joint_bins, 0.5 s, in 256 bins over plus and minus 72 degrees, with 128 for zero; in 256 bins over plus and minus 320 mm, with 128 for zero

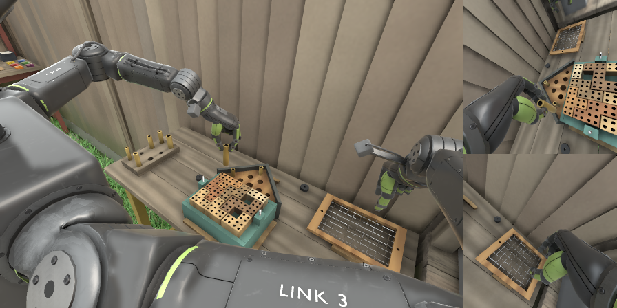R joints -49 113 38 87 104 -41 4, 541 -437 189, -1 0 -100, 99 16 -1, 24, tips 15 20 124, 15 74 126, 6 44 74, -10 40 66, -22 39 59. L joints 100 28 -99 104 75 -53 40, 483 -14 185, -1 0 -100, -71 70 1, 11, tips 15 -33 124, 24 -60 126, 6 -58 125, -10 -43 56, -22 -42 51. Torso joints 447. Base. Camera 35 -377 593, 63 48 -60, 61 -79 1

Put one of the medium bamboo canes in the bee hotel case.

128 128 128 128 128 128 129 64 128 128 128 128 128 128 128 128 128 128 128 128 128 128 128 120 113 125 115 118 132 133 0 128 128 128 128 128 128 128 129 128 128 128 128 128 128 128 128 128 128 128
